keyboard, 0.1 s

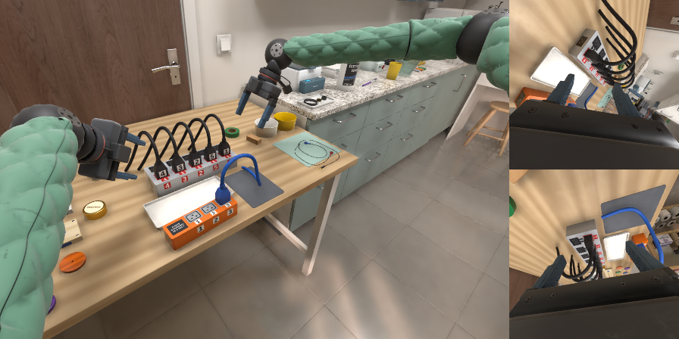R -1 344 760, -40 87 -30, 60 0 -80, 110. L -264 337 491, 19 68 71, 17 -73 66, 70. Camera 511, 2 59 81, 100 -4 0

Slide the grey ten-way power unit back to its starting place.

esc
